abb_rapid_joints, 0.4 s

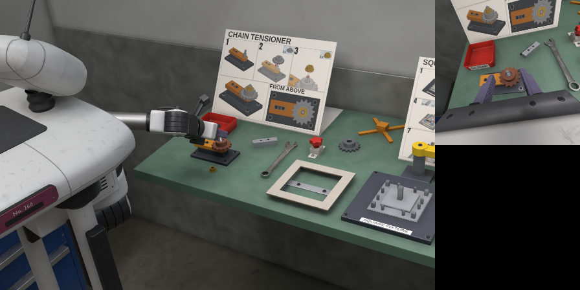R joints -83 103 87 135 132 67 -81, 740 130 108, 78 20 -59, 25 -97 0, 54. Torso joints 563. Base. Camera -322 -1034 1000, 58 63 -51, 68 -72 -12
MoveAbsJ [-83.2,102.7,86.6,135.2,132.0,67.1,-81.0], vmax, fine, tool0;
g_MoveTo 54.0;
Set_torso [563.4];
Set_base [0.0,0.0,0.0];

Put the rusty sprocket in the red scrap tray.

MoveAbsJ [-81.6,100.7,89.8,133.1,135.3,66.3,-81.0], vmax, fine, tool0;
Set_base [-0.1,0.0,0.0];
